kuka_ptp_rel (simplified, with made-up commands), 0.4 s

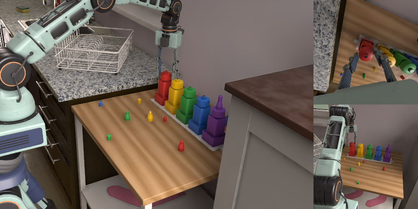R joints -10 55 5 52 -4 73 -21, 674 138 147, 0 0 -100, 57 -82 0, 56. Torso joints 401. Base. Camera -85 -1015 700, 47 75 -46, 86 -51 5

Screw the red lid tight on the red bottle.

PTP_REL {A1 3.60, A2 0.63, A3 8.66, A4 -0.18, A5 -7.52, A6 0.57, A7 -43.63}
